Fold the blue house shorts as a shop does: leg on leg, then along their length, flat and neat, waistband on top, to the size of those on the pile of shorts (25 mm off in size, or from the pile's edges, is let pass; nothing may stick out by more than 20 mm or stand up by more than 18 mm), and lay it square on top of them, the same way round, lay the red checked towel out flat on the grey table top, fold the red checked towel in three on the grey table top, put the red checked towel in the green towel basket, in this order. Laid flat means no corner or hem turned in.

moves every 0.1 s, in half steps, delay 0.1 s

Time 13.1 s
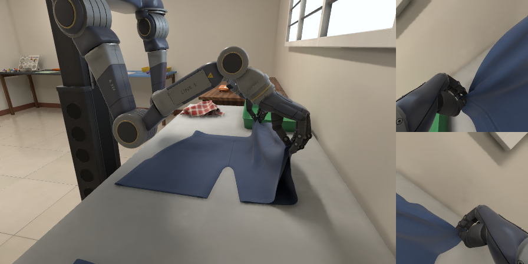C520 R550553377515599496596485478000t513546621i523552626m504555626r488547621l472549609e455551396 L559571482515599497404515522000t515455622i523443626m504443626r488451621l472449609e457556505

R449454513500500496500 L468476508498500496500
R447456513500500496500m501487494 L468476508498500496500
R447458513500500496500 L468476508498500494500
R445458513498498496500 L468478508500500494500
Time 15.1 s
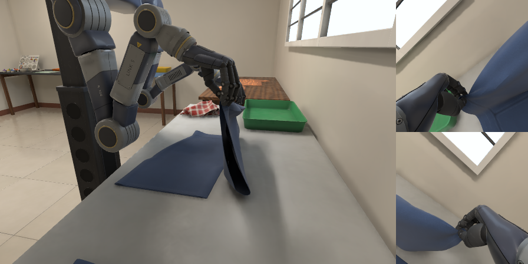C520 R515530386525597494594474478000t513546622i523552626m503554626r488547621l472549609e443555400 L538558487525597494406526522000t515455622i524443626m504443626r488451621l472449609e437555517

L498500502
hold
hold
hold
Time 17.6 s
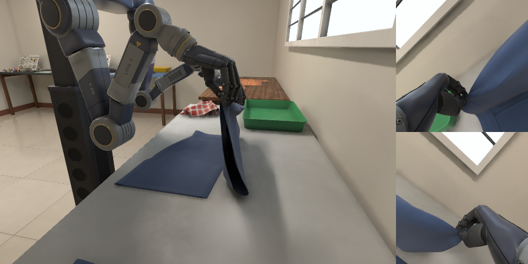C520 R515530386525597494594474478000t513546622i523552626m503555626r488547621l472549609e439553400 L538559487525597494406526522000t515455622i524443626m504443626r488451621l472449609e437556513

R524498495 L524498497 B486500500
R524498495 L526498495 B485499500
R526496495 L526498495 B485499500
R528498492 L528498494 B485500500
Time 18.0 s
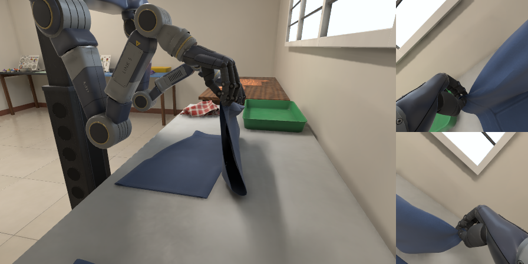C520 R515530386525597494594474478000t513546622i523552626m503555626r488547621l472549609e437552400 L538559487525597494406526522000t515455622i524443626m504443626r488451621l472449609e437557510

R530498492 L530498494 B484500500
R530498496e515492487 L530500496 B484499500
R528498496 L528498496 B484499500
R528498492 L530498494 B483500500
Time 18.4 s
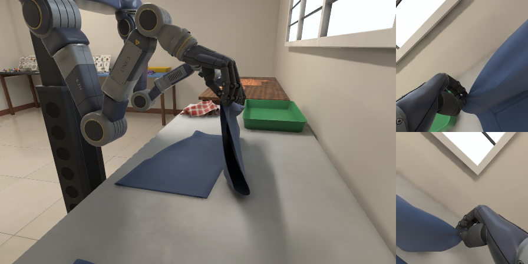C520 R515530386525597494594474478000t513546622i523552626m503555626r488547621l472549609e434550399 L538559487525597494406526522000t515455622i524443626m504443626r488451621l472449609e436556508

R530498492 L532498494 B483500500
R530498494 L530498496e527494476 B484499500
R530498494 L530498494 B484499500
R530500492 L530498492 B483500500
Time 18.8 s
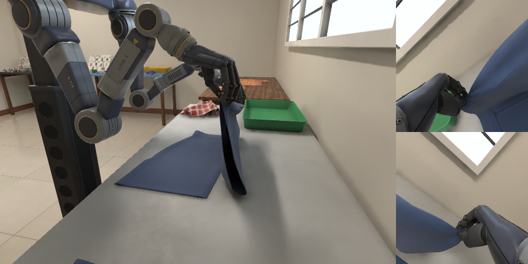C520 R515530386525597494594474478000t513546622i523552626m503555626r488547621l472549609e430548399 L538559487525597494406526522000t515455622i524443626m504443626r488451621l472449609e435555505

R528498494 L528498496 B483500500
R526496497 L528498496 B484499500
R528496494 L528498496 B485499500
R528498492 L528498494 B485500500
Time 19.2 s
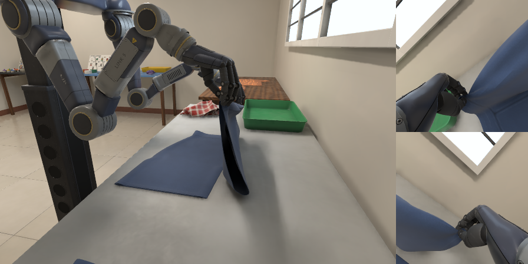C520 R515530386525597494594474478000t513546622i523552626m503554626r488547621l472549609e427545399 L538558487525597494406526522000t515455622i524443626m504443626r488451621l472449609e433553504

R526498495 L528500494 B485500500
R524498497 L524498497 B486500500
R522496497 L522496497 B487500500
R522498495 L522498497 B488499500
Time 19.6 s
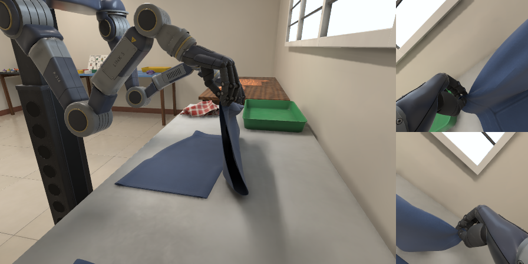C520 R515530386525597494594474478000t513546622i523552626m503554626r488547621l472549609e424543400 L538558487525597494406526522000t515455622i524443626m504443626r488451621l472449609e432551503

R522498495 L522500497 B488499500
R518498495 L520498495 B489500500
R516498497 L516498497 B490500500
R514496499 L516498499 B491500500
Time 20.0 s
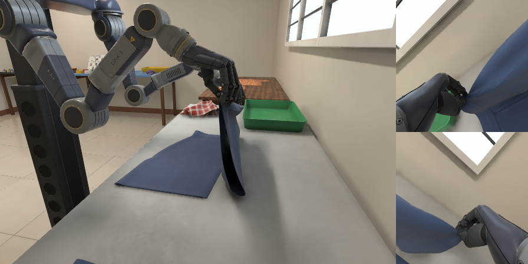C520 R515530386525597494594474478000t513546622i523552626m503554626r488547621l472549609e422541400 L538559487525597494406526522000t515455622i524443626m504443626r488451621l472449609e431549503

R514498497 L514498499 B492500500
R512500497 L512498499 B493500500
R508498498 L510498499 B494499500
R506496498 L506500498 B495499500
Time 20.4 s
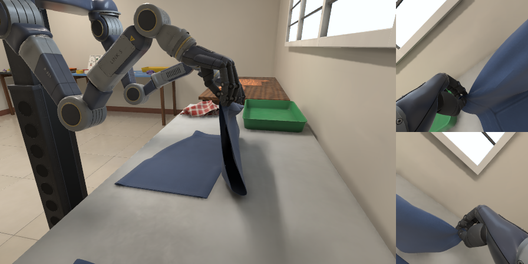C520 R514530386525597494594474478000t513546622i523552626m503554626r488547621l472549609e421540400 L538559487525597494406526522000t515455622i524443626m504443626r488451621l472449609e431548503

R504498498 L504498498 B496500500
R502498500 L504498500 B497500500
R502498502
hold
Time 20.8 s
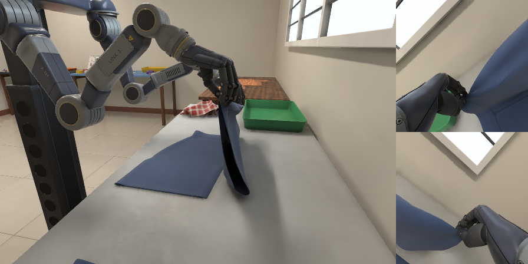C520 R514530386525597494594474478000t513546622i523552626m503555626r488547621l472549609e420539400 L538559487525597494406526522000t515455622i524443626m504443626r488451621l472449609e430548502

hold
hold
hold
hold
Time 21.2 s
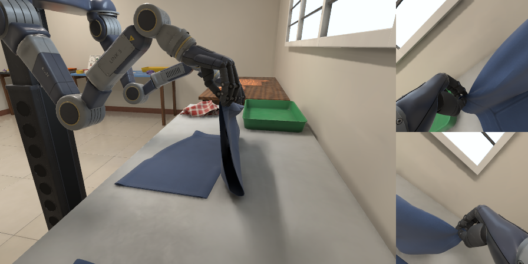C520 R515530386525597494594474478000t513546622i523552626m503554626r488547621l472549609e420539400 L538559487525597494406526522000t515455622i524443626m504443626r488451621l472449609e430548502

hold
hold
hold
hold
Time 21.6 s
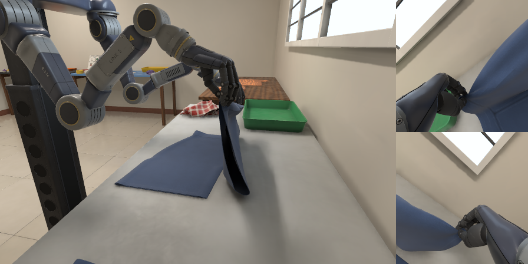C520 R515530386525597494594474478000t513546622i523552626m503554626r488547621l472549609e420539400 L538559487525597494406526522000t515455622i524443626m504443626r488451621l472449609e430548502

hold
hold
hold
R496498502
R480500505500500498500 L490494503
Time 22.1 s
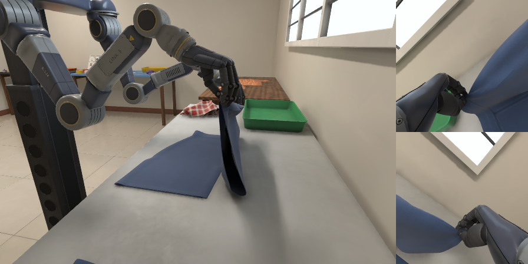C520 R514530386525597494594474478000t513546622i523552626m503554626r488547621l472549609e420539400 L538559487525597494406526522000t515455622i524443626m504443626r488451621l472449609e430548502

R464504508 L480492505498498498500
R453508511500500496500 L474498505498498496500
R447514513500500496500 L470506506500500494500
R445522513500500496500 L470510508
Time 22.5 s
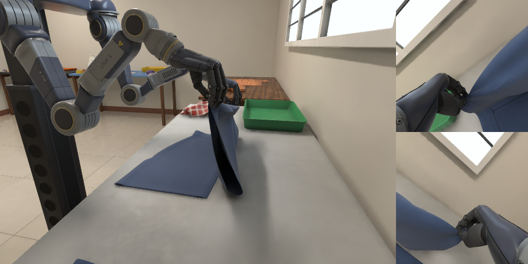C520 R505532388528596494593472478000t513546622i523552626m503554626r488547621l472549609e412545403 L533559488528596494407529521000t515455622i524443626m504443626r488451621l472449609e425550504

R443526513498500496500 L470514508498500496500
R443530513498500494500 L468516508498500494500
R441534515500500494500 L466516508500500494500
R441536515500500496500 L466518508500500494500
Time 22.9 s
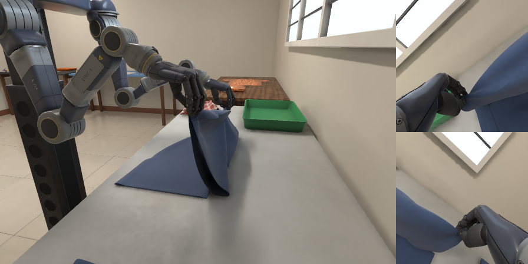C520 R493539391532594493592467479000t513546622i523552626m503554626r488547621l472549609e397553408 L526562489531595493408532521000t515455622i524443626m504443626r488451621l472449609e416554508

R441538513498500496500 L468520508498500494500
R441542513498500494500 L470520508498500494500t505473485
R443544513500500494500 L470520508498500494500
R445544513500500494500 L468522508498500494500
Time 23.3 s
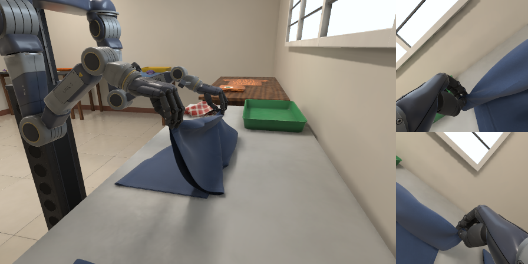C520 R480548394536593492591463479000t513546622i523552626m503554626r488547621l472549609e377557416 L520567491536593492409537521000t515455622i524443626m504443626r488451621l472449609e406556514

R447544513498500494500 L468524508500500494500
R447546513498500494500 L472524508500500494500
R449548513500500494500 L472524508498500494500
R451550513500500494500 L472524508498500494500
